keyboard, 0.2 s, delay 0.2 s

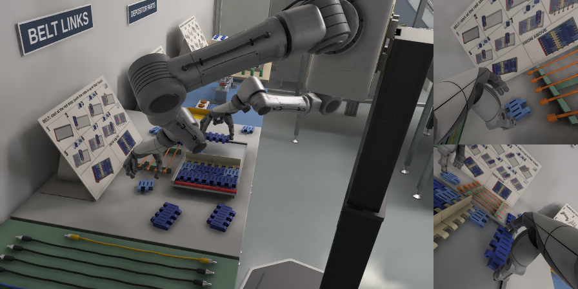R 43 652 1257, -3 100 2, -98 -4 21, 95, tips 10 -3 134, 26 109 136, 7 108 135, -11 47 60. L -196 672 993, -5 100 0, 100 5 5, 60, tips 12 -12 134, 25 -89 135, 7 -90 136, -11 -44 71. Base. Camera 729, 3 48 87, 100 -6 0

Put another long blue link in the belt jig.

R> a1 f4 s21 x15
